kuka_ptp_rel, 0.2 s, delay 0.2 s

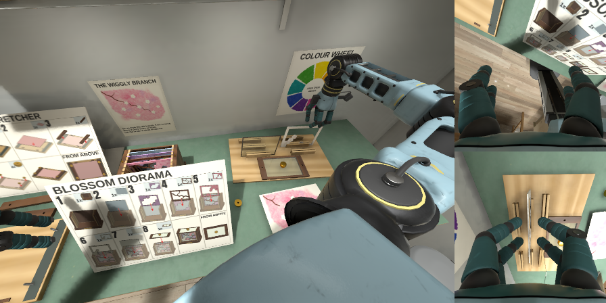R joints 83 102 -87 81 -88 86 12, 318 -645 960, 0 0 -100, -84 54 0, 22, tips 19 -19 131, 19 19 131, -19 19 131, -19 -19 131. L joints 103 64 -72 128 -67 109 -22, 338 216 1125, 0 0 -100, 0 -100 0, 112, tips 19 66 131, 19 -66 131, -19 -66 131, -19 66 131. Torso joints 707. Base. Head -36 51. Camera 114 -47 1402, 51 -38 -77, -59 -80 0

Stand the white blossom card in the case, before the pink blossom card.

R: PTP_REL {A1 -0.79, A2 -0.29, A3 -0.82, A4 -0.11, A5 -0.02, A6 -1.27, A7 0.15}
